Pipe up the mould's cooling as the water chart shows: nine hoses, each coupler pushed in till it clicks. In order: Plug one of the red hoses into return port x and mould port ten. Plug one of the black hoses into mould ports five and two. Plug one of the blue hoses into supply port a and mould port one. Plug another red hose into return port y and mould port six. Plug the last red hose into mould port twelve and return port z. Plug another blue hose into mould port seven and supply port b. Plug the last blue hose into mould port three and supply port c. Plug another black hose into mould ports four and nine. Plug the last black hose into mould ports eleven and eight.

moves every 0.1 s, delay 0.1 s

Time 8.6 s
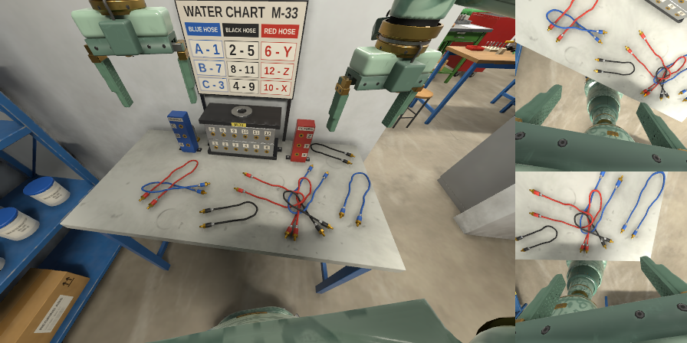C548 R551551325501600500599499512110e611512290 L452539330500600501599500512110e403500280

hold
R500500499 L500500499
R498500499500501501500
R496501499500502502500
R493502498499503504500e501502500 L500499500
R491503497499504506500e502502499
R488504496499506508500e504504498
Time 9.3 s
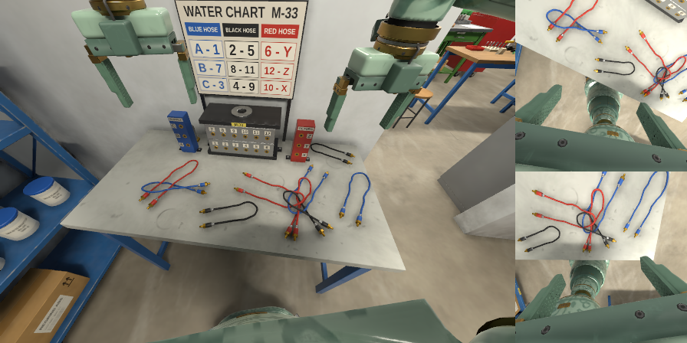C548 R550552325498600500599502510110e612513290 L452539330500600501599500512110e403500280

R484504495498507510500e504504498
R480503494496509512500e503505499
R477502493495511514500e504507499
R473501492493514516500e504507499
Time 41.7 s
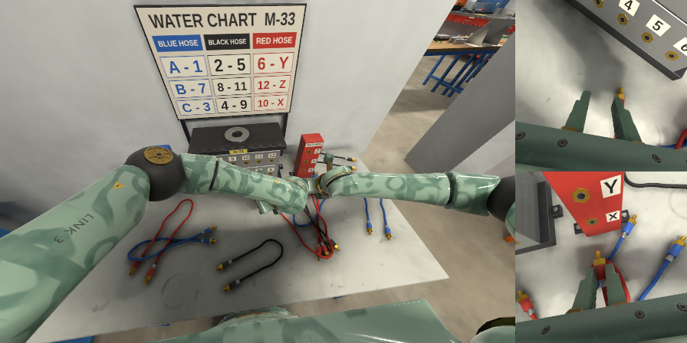C548 R549635350492582557599500513014e614563289 L505634336472584547586501550032e457556297

L515499505503510500500e502510497
L508499502502505500500
L503500500501502500500
hold
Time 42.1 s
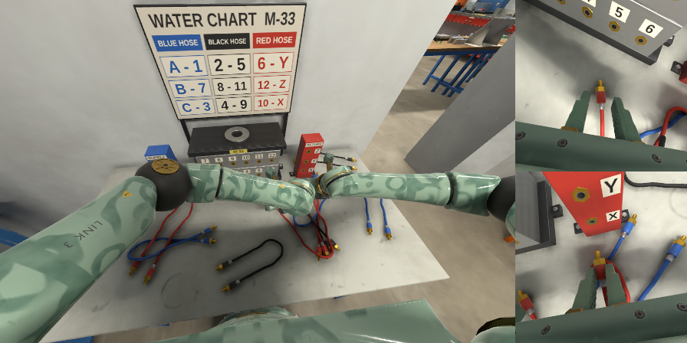C548 R549634350492582557599500513014e614563289 L511634338478582553593501537032e458561296

hold
hold
hold
L499502503501498500500
L498506506503497500500e503512495
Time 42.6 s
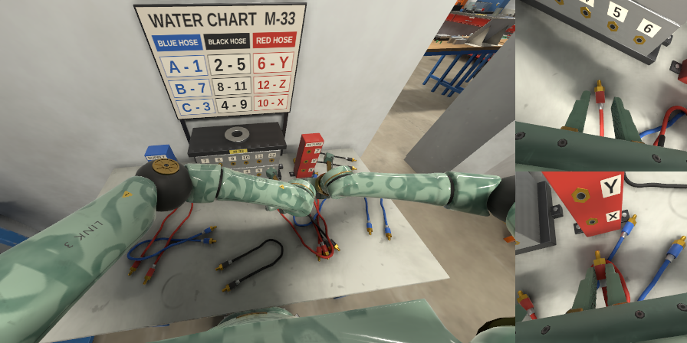C548 R549634350492582557599500513014e614563289 L511634338478582553593500537032e458561296

L498513506503497501500e503521492
L498518504503497501500e504524490
L499516502e503520491
L499512501e501514493
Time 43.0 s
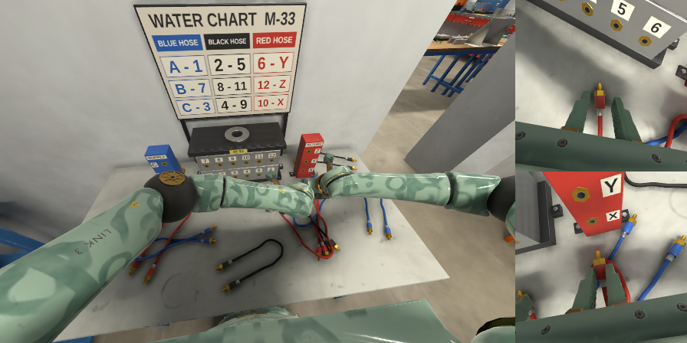C548 R549634350492582557599500513014e614563289 L511639341475580555591500541032e460568293

L499508500
L500506500
hold
hold
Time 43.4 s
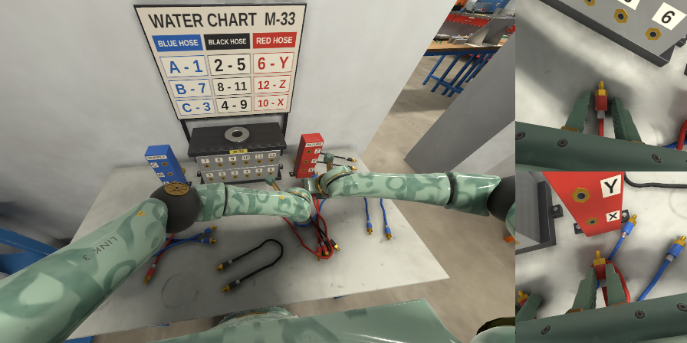C548 R549634350492582557599500513014e614563289 L510643341475579556591500541032e461572291

R500500500
L500501500500500499468
hold
hold
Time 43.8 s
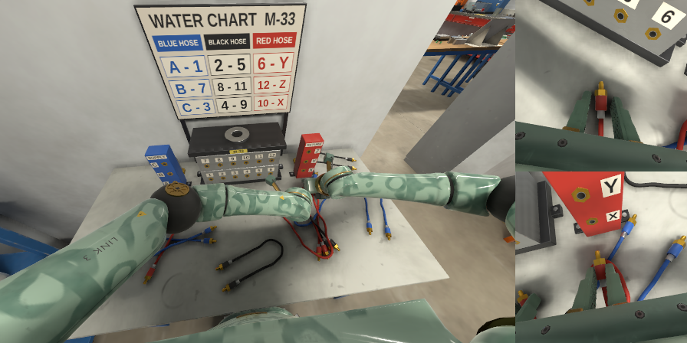C548 R549635350492582557599500513014e614563289 L510643341475579556591500542015e461572291

L500501500500500500500
hold
hold
L497489499
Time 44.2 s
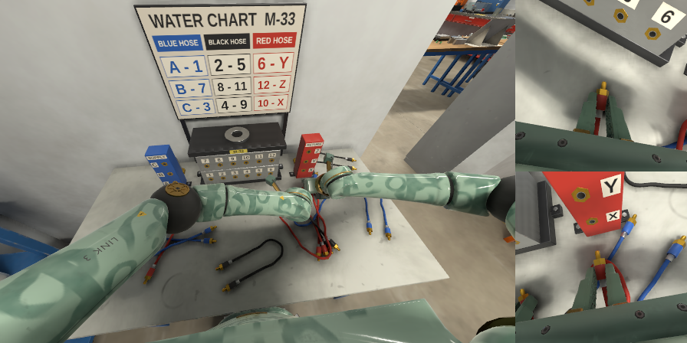C548 R549635350492582557599500513014e614563289 L510643341475579556591500542014e461572291

L492478498499502499500
L478470495498505499500
L465468492498508499500
L459463493497512500500e440471514
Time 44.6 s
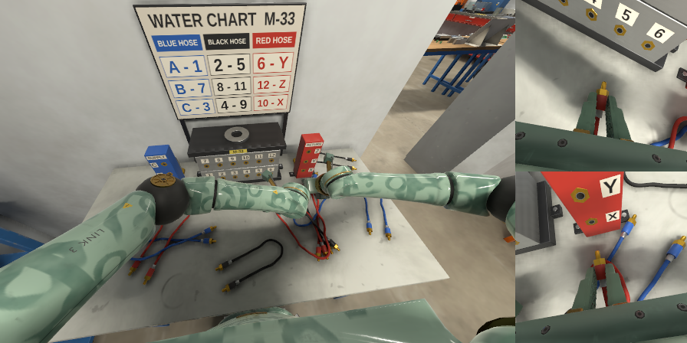C548 R549635350492582557599500513014e613563289 L506636340478580556592499538014e452568294

L462457496497514500500e442466510
L474454502498513500500e456467505
L486458508499512500500
L494476514500508501500
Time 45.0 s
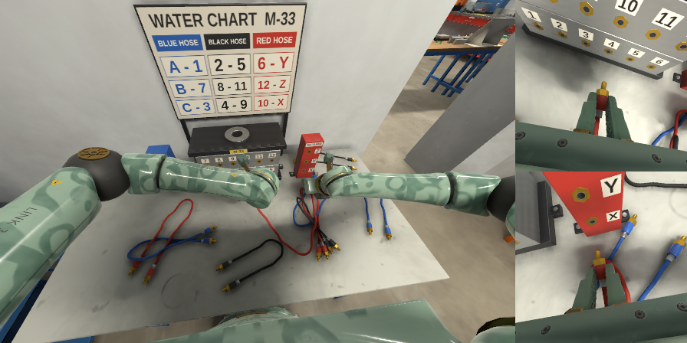C548 R549635350492582557599500513014e614563289 L492619338489582556598499521014e429556298

L497495516500504501500
L498503511
hold
hold
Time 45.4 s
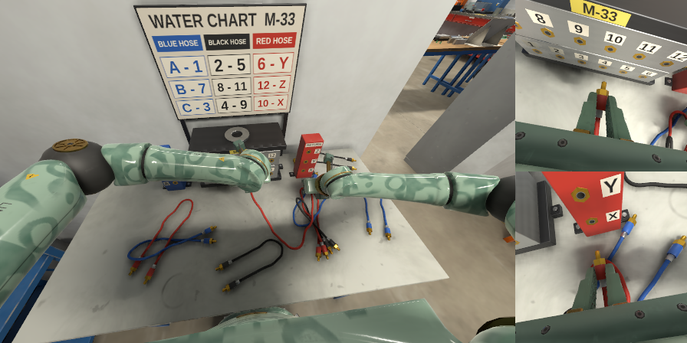C548 R549635350492582557599500513014e613563289 L490614344492582557599500514014e426553298

hold
hold
hold
hold
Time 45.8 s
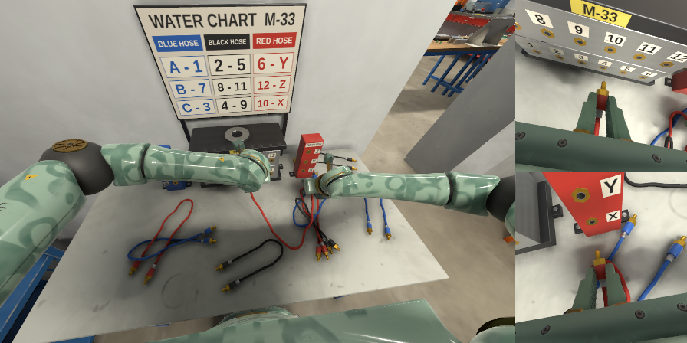C548 R549635350492582557599500513014e613563289 L490614344492582557599500514014e426553298

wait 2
R500498505499500499500 L499498505501501500500
R499497510 L498497511
R498495516498500499500 L497496517502501501500
R498495519497499498500 L497497520503501501500
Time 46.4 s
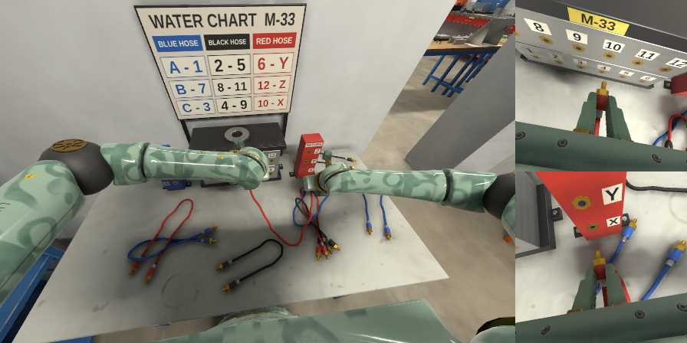C548 R549634353493583556599500513014e613563290 L490614347492581558599500513014e426553298

R499496517 L498497518
R498499512 L498499513
R498500510 L499500510
R499501509 L499502509
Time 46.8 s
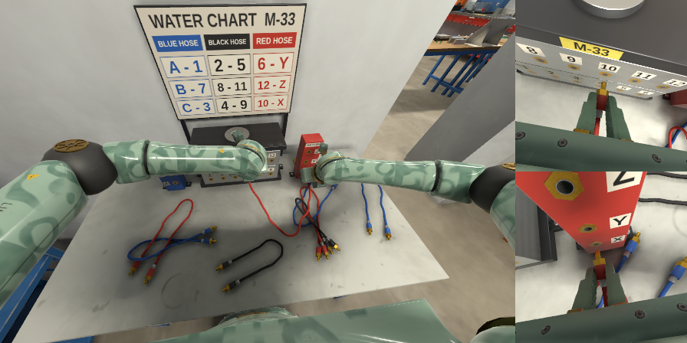C548 R548633360494584553599498514014e609562294 L489613354492580559599501512014e426553298

R499502508e495498505 L499502508
R499502507 L499501507
R499500507 L499500506
R499500507 L499499506
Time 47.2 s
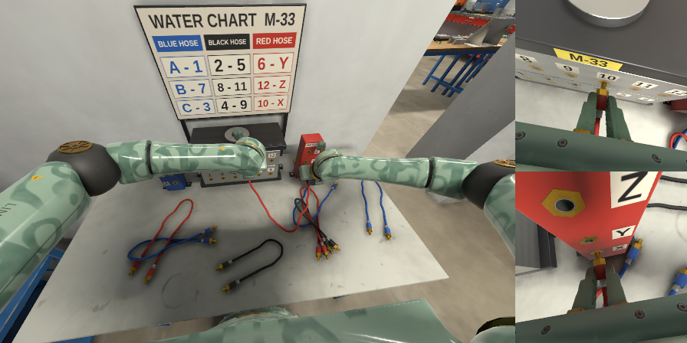C548 R548634363494584553599498514014e607561296 L488614357492580559599501512014e427554299

R499500506 L500500506
hold
hold
hold
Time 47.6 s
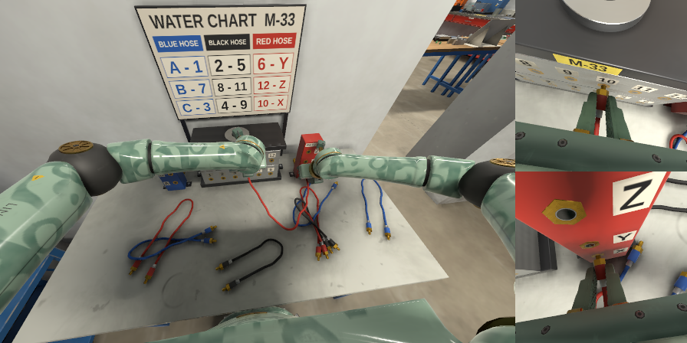C548 R548634364494584553599498514014e606561297 L488614359492580559599501512014e428554299

hold
R499500507 L500500507
R498500510 L499500511
R498500513 L499500514
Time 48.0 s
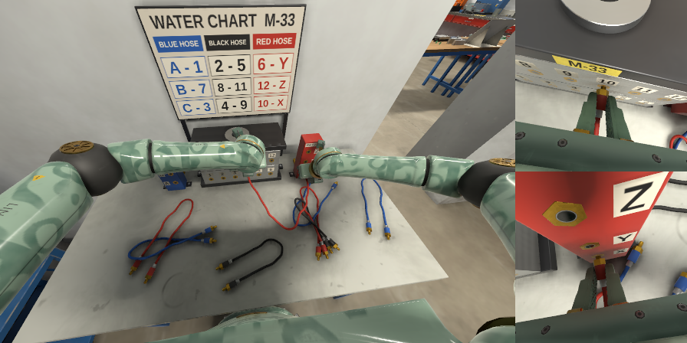C548 R548634365495585553599498514014e606562298 L488614360492580559599501512014e428554300

R498500515 L499500516
R498500515 L499500515
hold
R498500511502500501500
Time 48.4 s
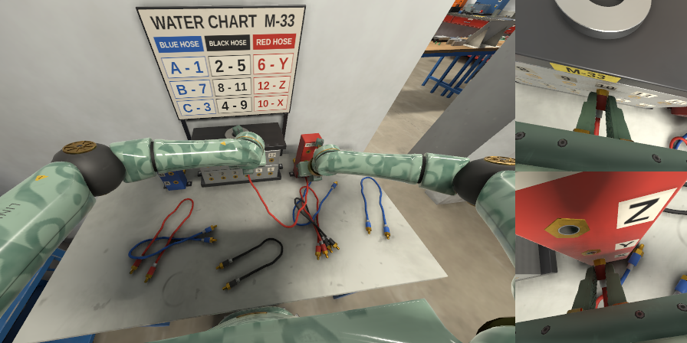C548 R548634367495585552599498514014e604562299 L488614362492581558599501512014e429554300

hold
hold
R499500505502500500500 L500500505501501500500
R500499500501500500512 L500499500500501500511
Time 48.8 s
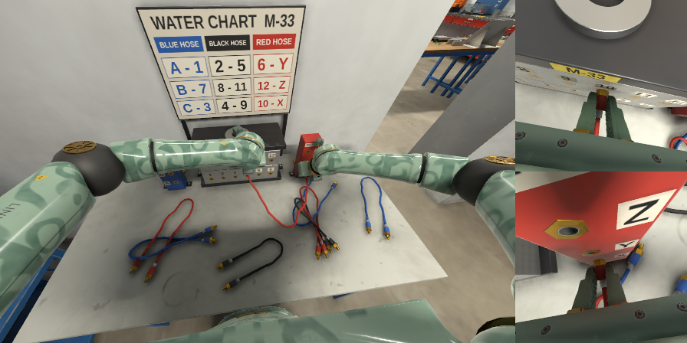C548 R548634367495586552599498513014e604561299 L488614362492581558599501512014e429554300

R500499499 L500499499
hold
L500499497501500499500
R501497498 L500497498
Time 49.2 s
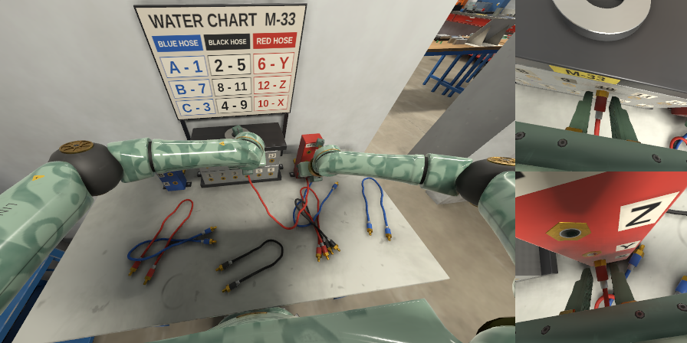C548 R548634366495585552599498513026e605561297 L488613360492581558599501512025e428554299

R500487498500499500500 L499487497499499500500e498489502
R500475495500495500500 L497476492497498500503e495481503
R499469487501483500500 L484472480491492499500e484477500
R499471478501470500497 L469478469483486497500e476477497
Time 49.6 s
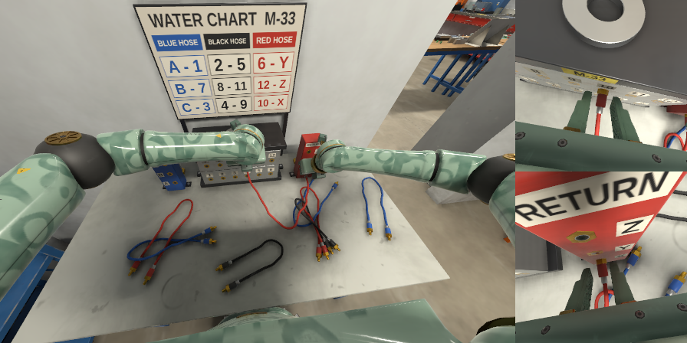C548 R548627364492585552598498519026e608558296 L487607357492583556599500514028e427550299

R498480472501460500500 L457492462477480494500
R499491470501455500500 L451507459473477491503
R500499469501453501500 L449515458473475489500
R500501469501454501500 L449515458475475488500
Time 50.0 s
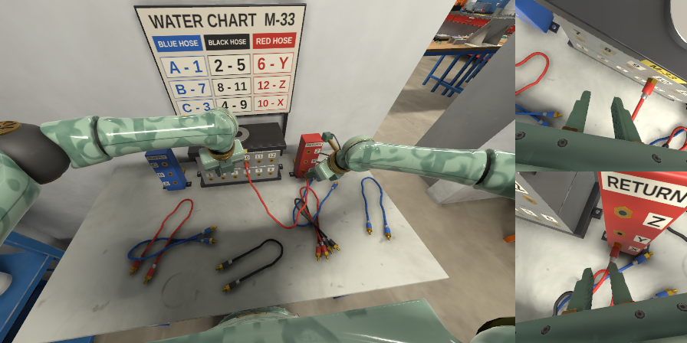C548 R548621352465585540572497569023e618552288 L469606342490597524591499542031e413544296

R501503467501454501500 L448514457479475488500
R502504466500453501500 L447513457483475488500
R502504466499452502500 L450511460487477489500
R503504466499452502500 L455509465491480491500
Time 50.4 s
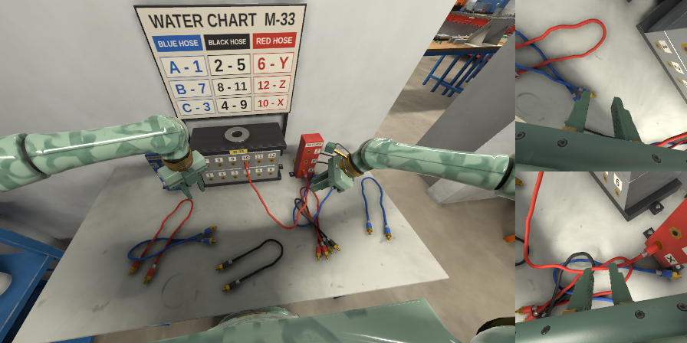C548 R548622339447584509514498599023e623551283 L448611324505600496570499571031e392546285

R504503466499452501500e491504511 L466508474494485494500
R505502466499452501500e488502515 L477507482496490496500
R506502468499452500500e486502517 L488505491497495498500
R507502469499452500500e484503518 L495502496
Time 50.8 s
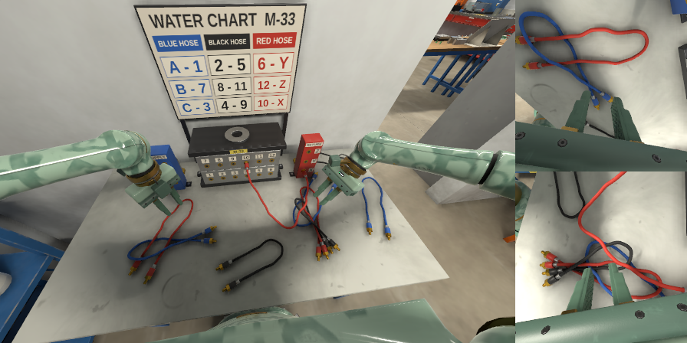C548 R550623325452583473449498586023e620553286 L436615315515598491556499583031e378547270

R508500471499452500500 L499500499
R508498472499452500500
R509499473499452499500
R510500474499451499500
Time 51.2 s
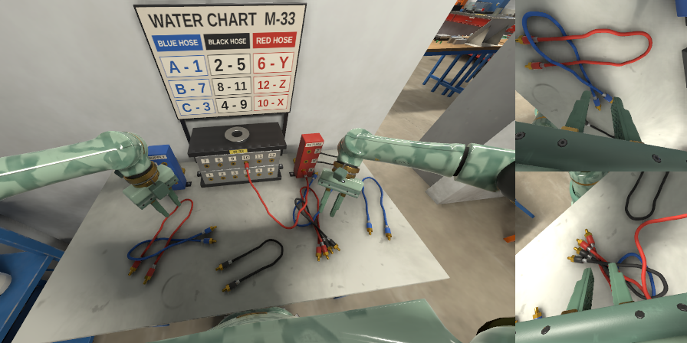C548 R554622313480583448406499534023e614554292 L435615314515598490555500583031e377547269

R510503476499452499500
R509506478500452499500
R508515481500457499500
R507524485500465499500
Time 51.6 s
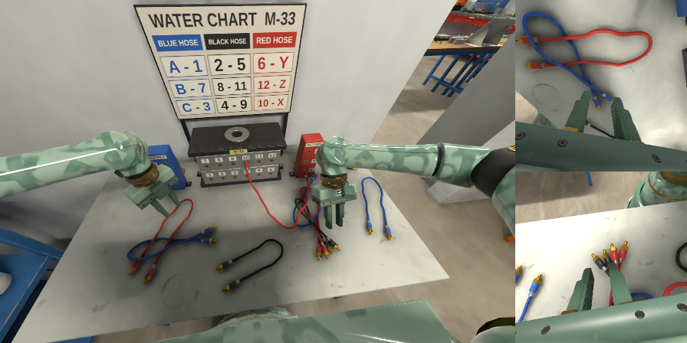C548 R558624304519583447406500467023e607555298 L435615314515598490555500583031e377547269

R504527491500479499500
R502525496500491500500
R501516499500498500500
hold
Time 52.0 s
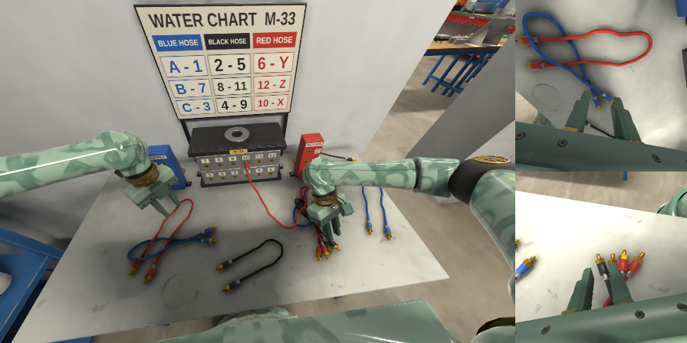C548 R560635301533582453418500443023e603562299 L435615314515598490555500583031e377547269

hold
hold
R505501494500497500493
R511504487500494500500
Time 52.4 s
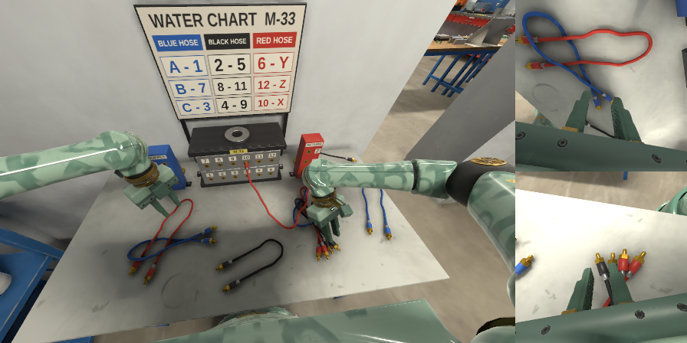C548 R560635301533582453418500443021e602563299 L435615314515598490555500583031e377547269

R516509481500492500500
R518513480500491500500e511504489
R512515485500494500500
R505515493
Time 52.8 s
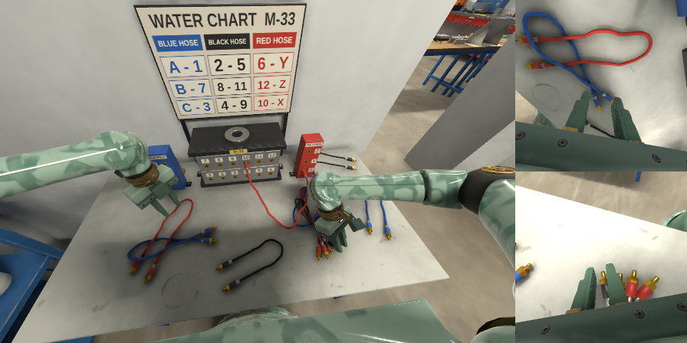C548 R566640294538582457425500433016e606565295 L435615314515598490555500583031e377548269

R501512498500499500500
R500507500
R500503500
hold
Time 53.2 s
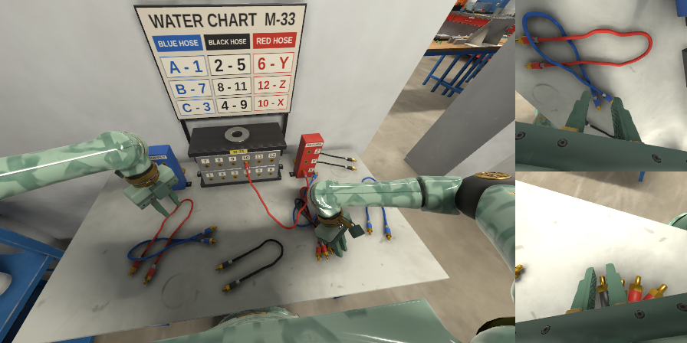C548 R567644293539582458426500432016e606567294 L435615314515598490555500583031e377548269

hold
R500501500500500500491 L500500500
hold
hold
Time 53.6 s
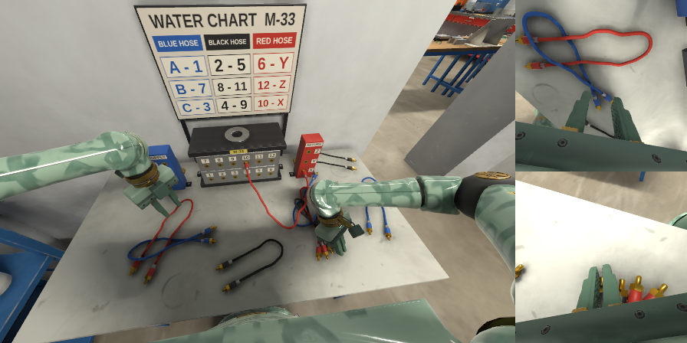C548 R567644293539582458426501432007e606567294 L435615314515598490555500583031e377548269

R500501499500501501497
R500500500
R505499504500500500500
R510498508500500500507
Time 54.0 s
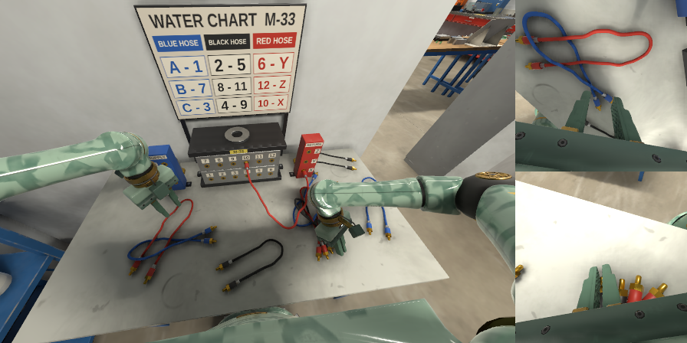C548 R567644293539582457426500433006e606567294 L435615314515598490555500583031e377548269

R512499510
R510501509500500500518
R506502505
R502499502
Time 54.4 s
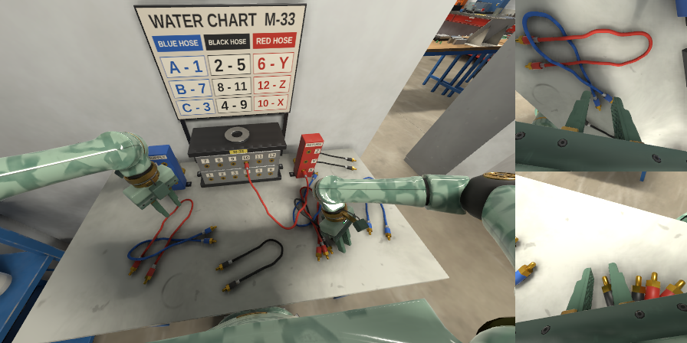C548 R571644297539582457426500433023e608566293 L435615314515598490555500583031e377548269

R500493502
R497484503501500500505
R490480508
R482480514500500500500
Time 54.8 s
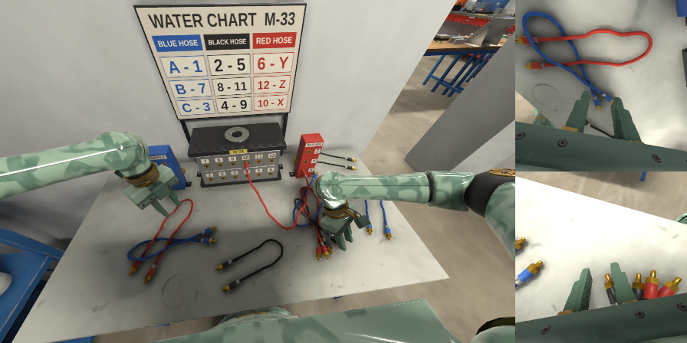C548 R570640298539582458426500433029e608565293 L435615314515598490555500583031e377548269

R482486515
R486491512
R493496506
R497498501500500500503
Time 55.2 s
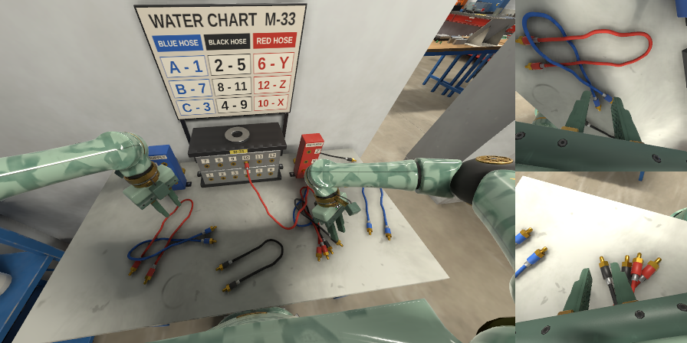C548 R564635303539582458426500433029e603562298 L435615314515598490555500583031e377548269

hold
hold
hold
hold
R501502498502498502496
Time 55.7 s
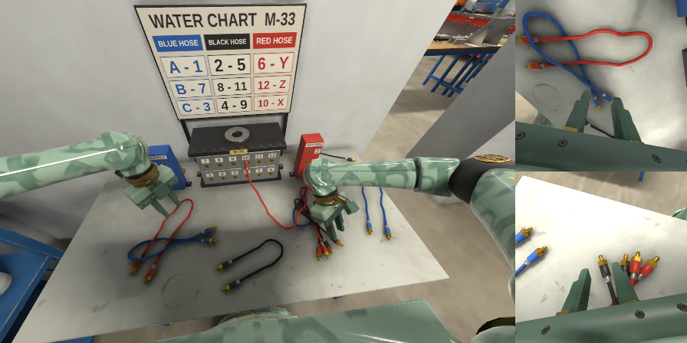C548 R564635304539582458426500433032e603562299 L435615314515598490555500583031e377548269

R502505497505495505491
R502510495507493507500
R501515495507493507500
R500516497505495505500
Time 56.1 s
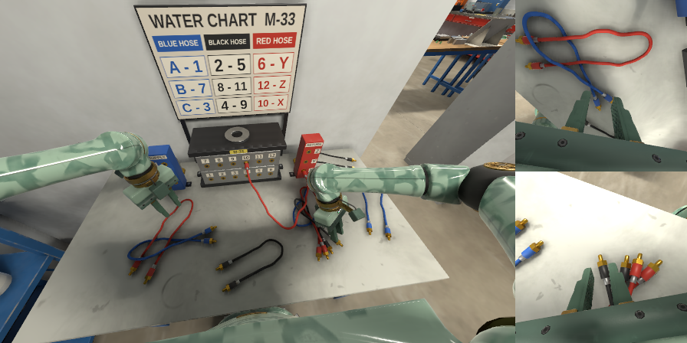C548 R564638302536587466431500427023e606563296 L435615314515598490555500583031e377548269

R499515500503497503500
R499511501
R499506500
R500502499
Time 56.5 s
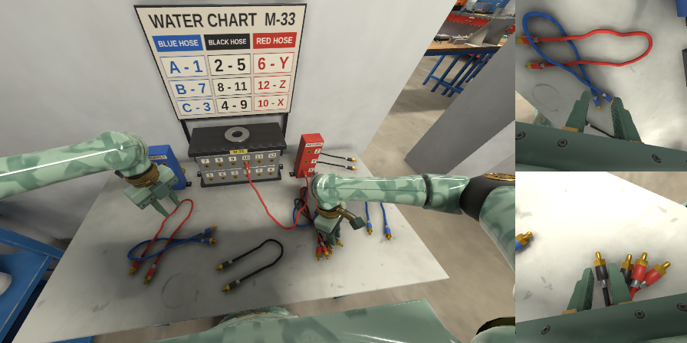C548 R564643302533590471434500425023e607567293 L435615314515598490555500583031e377548269

hold
R500500500
R500500500500500500477
hold
hold
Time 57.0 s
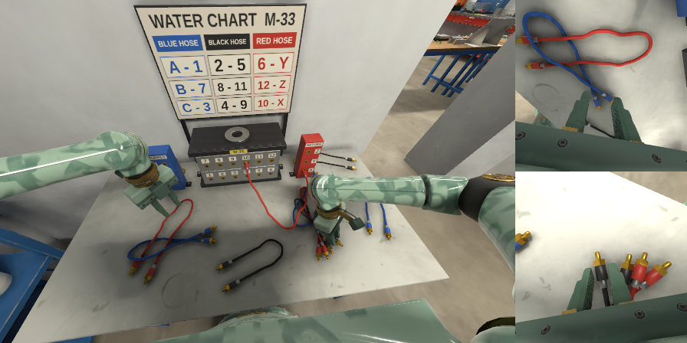C548 R564644302533590471434500425021e607568293 L435615314515598490555500583031e377548269

hold
hold
hold
R500490500500502500500 L500497500
R500481500500505500500 L500495500
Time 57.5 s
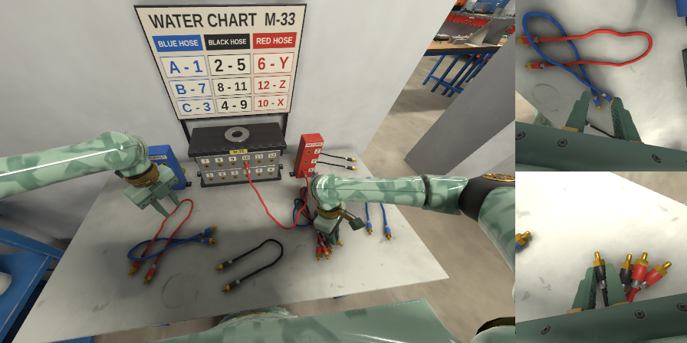C548 R564643302533590471434500425015e607568293 L435615314515598490555500583031e377548269

R499474500500511501500 L502493499500499499500
R497472500501516501500 L504493498500498498500
R496470502501521501500 L507494497500497496500
R496471502501524501500 L509496496500497495500
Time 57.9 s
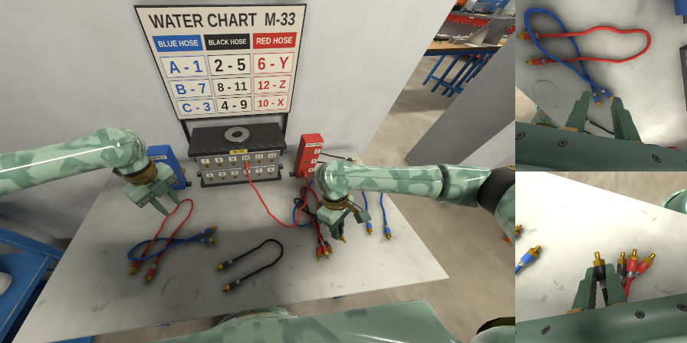C548 R563633302527590467422500438015e610562293 L436612314517598491554499584031e377547269

R496471502501526501500 L510498496500497495500
R496473502501525501500 L510500496500497494500
R496474503501526500500 L510501496500496494500
R496475503502526500500 L510501497501496494500
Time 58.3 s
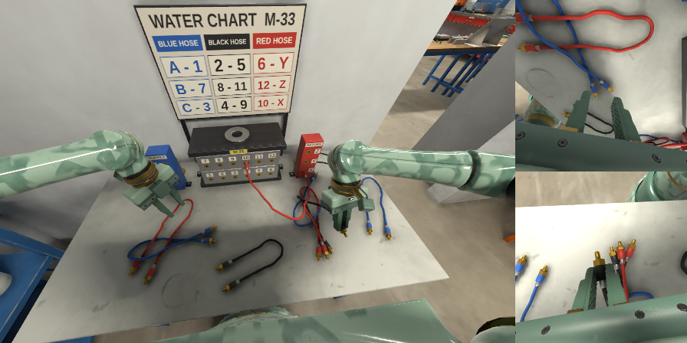C548 R561621303512592461405500470015e615554291 L440612313525596492549494587031e376547267

R495474504502525500500 L510502497501497494500
R495473505502525500500 L510502496500497494500
R495472507502525500500 L511502496500497495500
R494471507502525500500 L511502496501497495500
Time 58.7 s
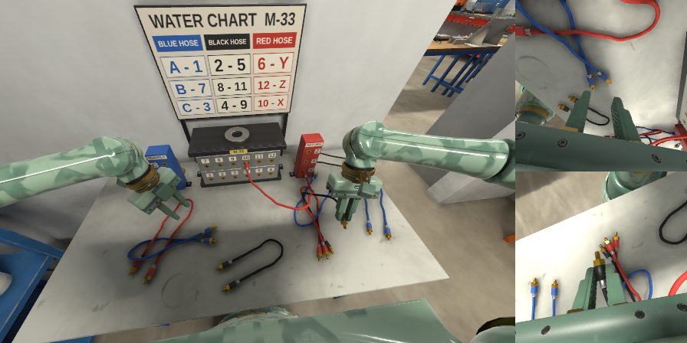C548 R559610305498593463400500507014e619548287 L444613311534594494544490589031e375549265

R493470508502525500500 L510502497501497494500
R493469509502526499500 L509503496501497494500
R493468510502525499500 L510503496501497494500
R492468511502524499500 L510503497501497494500
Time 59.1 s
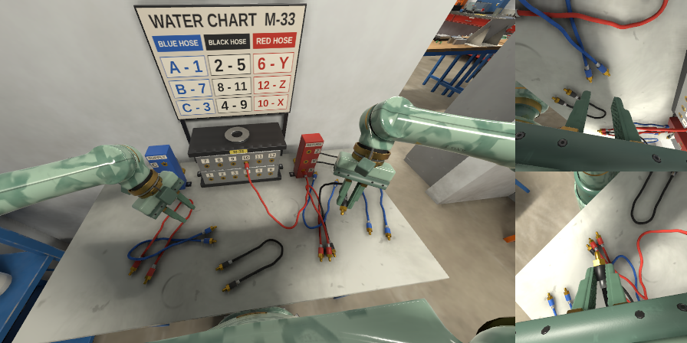C548 R556598309485594469410500543014e622543284 L449614310541591497540486591031e374552264

R492467511501524499500 L510502497501497494500
R491467512501524499500 L510502497501497495500
R491466513502524498500 L510502496501497495500
R491465513502525498500 L510502496501497494500
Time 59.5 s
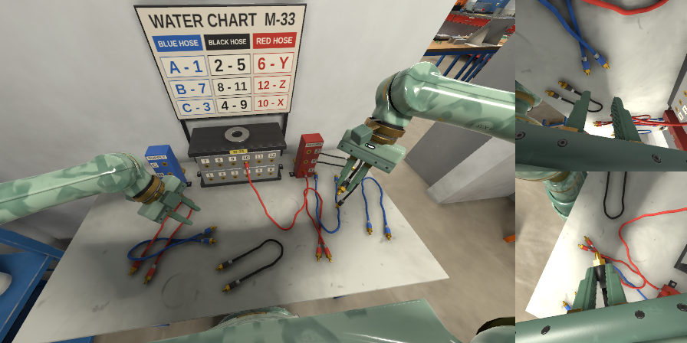C548 R552584314478595478430500572014e623537283 L453615309548588500535481592031e374554262

R491464513501525498500 L510502496502497494500
R489465514500525498500 L510502497502497494500
R480468516500529498500e487477511 L510502497502498495500
R472472517501533498500 L509502497501498495500
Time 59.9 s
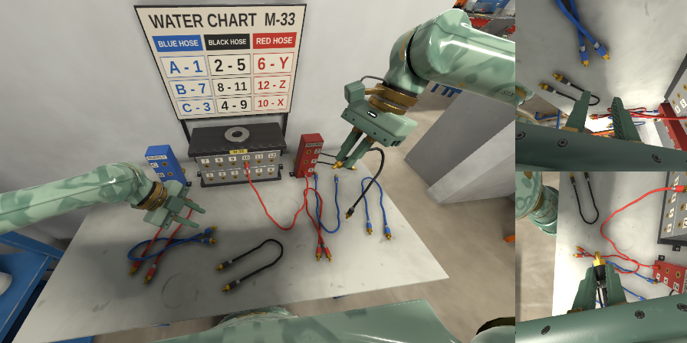C548 R548570320474596489461501592014e621530285 L457617308555583504529477593031e373557260

R470477516501533499500 L509502497501497494500
R471483513500530500500 L510502497502497494500
R471491510500528500500 L510503496502498495500
R469497509500529500500 L511503496502498495500
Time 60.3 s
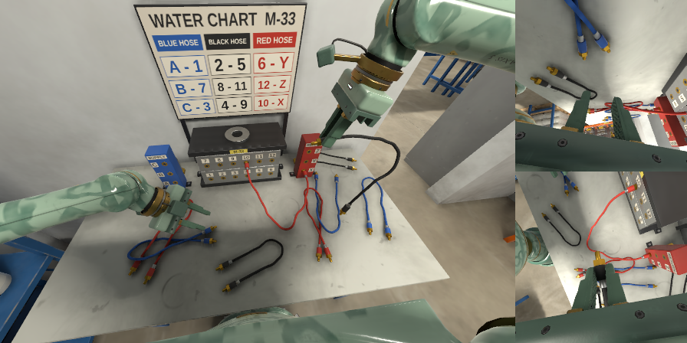C548 R536561327474597502507500600014e614520291 L462617307561579508524473593031e373559258

R466500508499532500500 L510503497502498495500
R463499507499536500500 L510503497502498495500
R464499506500537500500 L510503497502498495500
R466500504500537500500 L510503497502498496500
